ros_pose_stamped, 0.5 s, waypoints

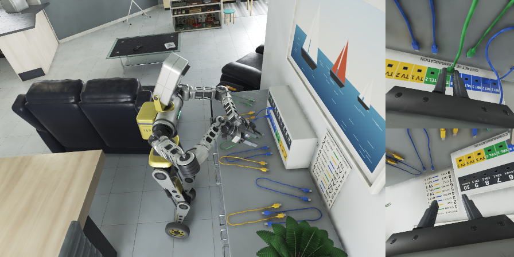R 536 -160 1202, 87 0 -49, 0 100 -1, 55. L 579 68 1023, 69 22 -69, -27 96 5, 15. Base. Camera 451 -1068 2114, -18 72 -67, 98 15 -10
right_pose: {position: {x: 0.5365, y: -0.1599, z: 1.2021}, orientation: {x: -0.001, y: 0.864, z: -0.003, w: 0.503}}
right_gripper: {position: 0.0547}
left_pose: {position: {x: 0.5786, y: 0.0685, z: 1.0225}, orientation: {x: -0.114, y: 0.911, z: 0.074, w: 0.389}}
left_gripper: {position: 0.0147}
base: {forward: 0.0000, left: 0.0000, turn_left: 0.000}

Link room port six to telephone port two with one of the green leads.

right_pose: {position: {x: 0.5362, y: -0.1600, z: 1.2022}, orientation: {x: -0.001, y: 0.864, z: -0.003, w: 0.503}}
left_pose: {position: {x: 0.5808, y: 0.0828, z: 1.2048}, orientation: {x: 0.073, y: 0.846, z: 0.292, w: 0.439}}
left_gripper: {position: 0.0000}
